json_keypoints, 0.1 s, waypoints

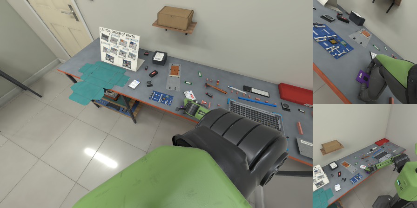R 326 -418 -4, 2 -2 -100, 73 -69 3, 19, tips 17 23 106, 17 69 108, 6 44 70, -10 41 62. Base. Camera 107 -36 705, 44 -27 -86, -53 -85 0
{"arm": {"points": [323.4, -416.0, 116.1, 311.6, -404.8, -4.4, 339.8, -431.5, -3.4], "thumb": [16.7, 22.7, 106.4], "index": [16.9, 69.2, 107.7], "middle": [6.0, 43.9, 69.5], "ring": [-10.2, 40.9, 61.9]}, "base": [0.0, 0.0, 0.000]}

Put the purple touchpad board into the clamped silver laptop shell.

{"arm": {"points": [323.3, -415.9, 130.0, 312.7, -406.1, 9.5, 338.6, -430.7, 10.5], "thumb": [16.4, 24.4, 105.4], "index": [17.1, 66.1, 106.8], "middle": [6.0, 43.8, 69.7], "ring": [-10.2, 40.6, 61.9]}, "base": [-0.1, 0.0, 0.000]}
